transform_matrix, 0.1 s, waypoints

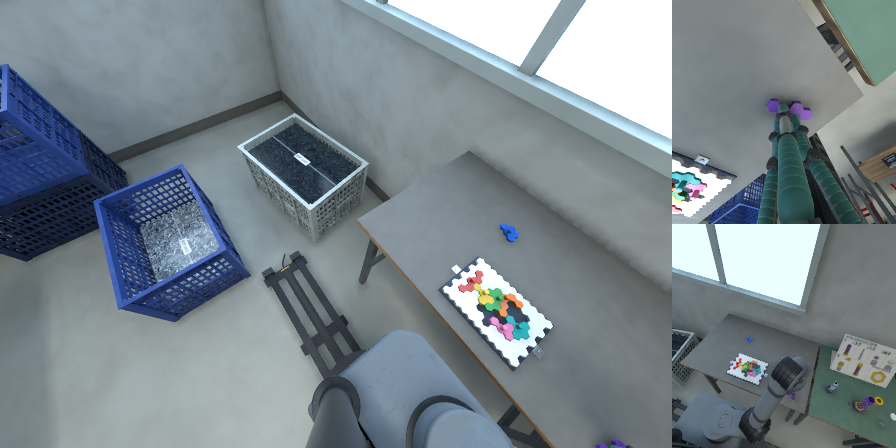R 360 -281 830, 0 1 -100, -11 -99 -1, 12. Base. Camera -19 222 1503, 30 40 -86, 80 -60 0
matrix: 0.994 -0.107 -0.003 0.360 -0.107 -0.994 0.008 -0.281 -0.003 -0.008 -1.000 0.830; gripper: 0.012
base: 0.000 0.000 0.000

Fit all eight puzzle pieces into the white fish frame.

matrix: 0.993 -0.115 0.002 0.361 -0.115 -0.993 -0.008 -0.269 0.003 0.007 -1.000 0.863; gripper: 0.000
